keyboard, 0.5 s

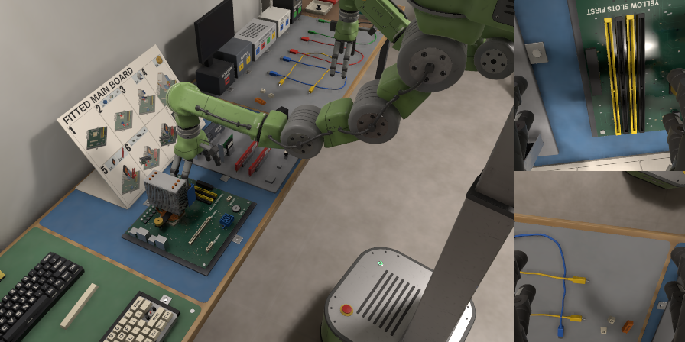R 268 769 1321, 0 100 0, -32 0 -95, 126, tips 18 -74 147, 18 74 147, -18 74 147, -18 -74 147. L -185 879 912, 1 100 -1, -59 0 -81, 126, tips 29 68 147, 18 -74 147, -18 -74 146, -18 73 147. Base. Camera 930, -1 69 72, 100 2 0

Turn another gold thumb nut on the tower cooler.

R> a2 f1 w1 L> d24 f2 s14 B 1 0 -0.1
